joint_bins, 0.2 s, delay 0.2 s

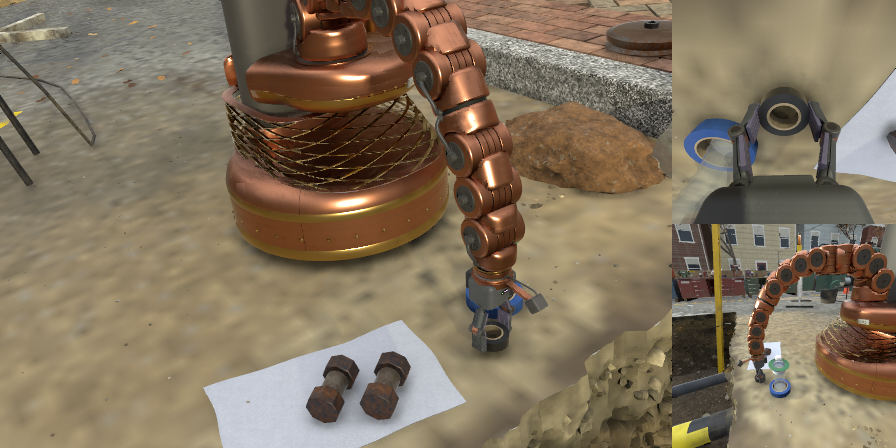R joints 16 31 -5 14 0 10 -11, 629 -94 28, 0 0 -100, 10 -99 0, 59. Torso joints 95. Camera 1241 -739 802, -75 43 -51, 55 82 -12

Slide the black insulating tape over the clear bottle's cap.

129 123 122 130 135 131 110 132 128
